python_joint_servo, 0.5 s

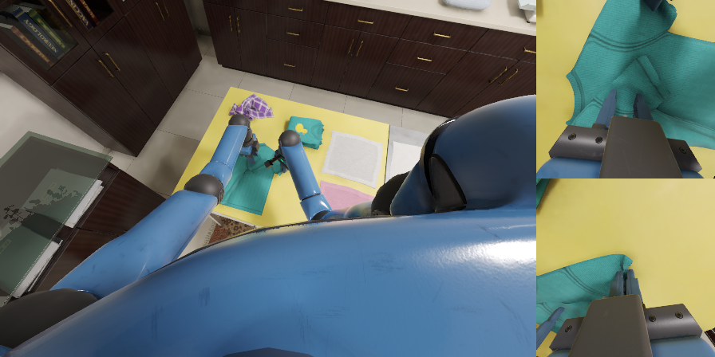R joints 0 2 96 0 -98 65, 451 -218 835, 0 0 -100, -91 -41 0, 8. L joints -30 40 39 10 -81 -97, 549 -98 841, -10 -14 -98, -82 58 1, 32. Torso joints 740. Base. Camera 86 -18 1647, 38 -13 -91, -31 -95 0
right.servo_j([0.005, 0.039, 1.679, -0.001, -1.715, 1.141])
right.gripper.move(0.008)
left.servo_j([-0.521, 0.704, 0.677, 0.176, -1.407, -1.696])
left.gripper.move(0.032)
torso.move(0.740)
base.move(0.000, 0.000, 0.000)

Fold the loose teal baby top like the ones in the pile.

right.servo_j([-0.002, 0.057, 1.649, 0.000, -1.710, 1.148])
right.gripper.move(0.005)
left.servo_j([-0.521, 0.709, 0.668, 0.177, -1.403, -1.698])
